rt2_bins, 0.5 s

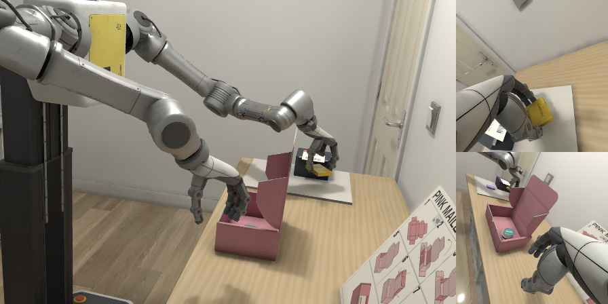R 560 -391 153, -1 9 -100, 74 67 5, 54, tips 13 16 134, 24 86 136, 7 87 136, -12 87 131. L 759 234 85, 0 1 -100, -81 -59 -1, 50, tips 13 -16 134, 26 -82 136, 7 -82 136, -11 -45 61. Base. Camera 753 -1254 559, -19 94 -30, 97 23 9

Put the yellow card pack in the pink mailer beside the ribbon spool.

0 128 128 128 128 128 128 123 128 128 128 128 128 128 128 128 128 128 128 128 68 73 151 127 128 77 169 128 128 128 128 128 128 128 128 128 128 127 127 128 128 128
